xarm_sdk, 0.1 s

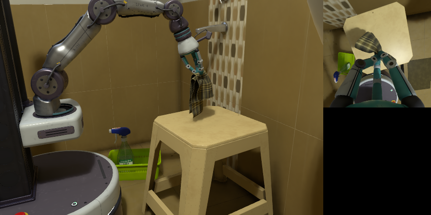R 564 -110 615, 39 -9 -91, -60 -78 -19, 0, tips 0 1 121, 7 4 128, -4 2 126. Camera 87 -966 785, 34 89 -30, 93 -37 -3
arm.set_servo_cartesian([563.5, -109.7, 615.1, -168.5, -21.0, -42.0])
arm.set_gripper_position(0)
arm.move_thumb(0.0, 0.6, 121.2)
arm.move_index(7.4, 4.3, 128.5)
arm.move_middle(-4.3, 2.5, 125.7)

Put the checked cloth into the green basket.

arm.set_gripper_position(456)
arm.move_thumb(0.0, 29.9, 92.8)
arm.move_index(-39.9, -23.3, 67.9)
arm.move_middle(34.2, -19.8, 69.3)
